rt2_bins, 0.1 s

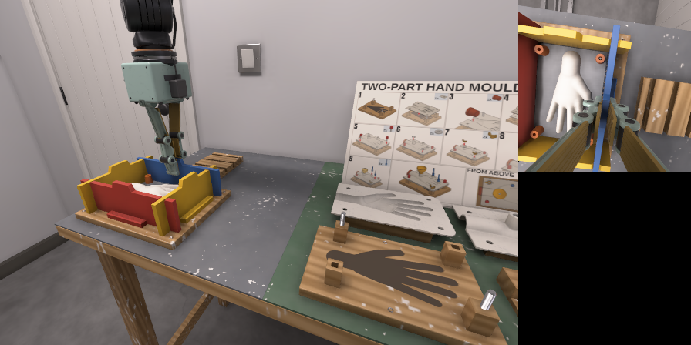R 770 193 81, 0 0 -100, 78 -63 0, 9. Camera 164 131 308, 88 -24 -41, -27 -96 -2

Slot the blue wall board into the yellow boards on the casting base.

0 128 128 128 128 128 128 220
